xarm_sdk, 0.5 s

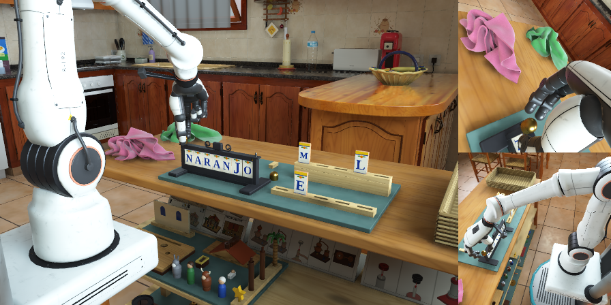R 543 122 130, 1 0 -100, 79 61 0, 37, tips 21 37 177, 34 96 178, 9 96 178, -14 57 94, -30 56 84. Camera -351 -650 425, 79 54 -29, 56 -83 -1
arm.set_servo_cartesian([542.9, 121.8, 129.5, 179.9, 0.3, 127.4])
arm.set_gripper_position(232)
arm.move_thumb(21.5, 37.0, 176.6)
arm.move_index(34.2, 95.5, 177.9)
arm.move_middle(8.9, 95.6, 177.6)
arm.move_ring(-14.0, 57.3, 93.8)
arm.move_little(-30.3, 55.9, 84.1)

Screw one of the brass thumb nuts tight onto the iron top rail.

arm.set_servo_cartesian([543.7, 121.2, 129.2, 179.9, 0.2, 164.8])
arm.set_gripper_position(234)
arm.move_thumb(21.6, 37.1, 176.6)
arm.move_ring(-14.1, 57.4, 94.0)
arm.move_little(-30.0, 55.9, 84.1)
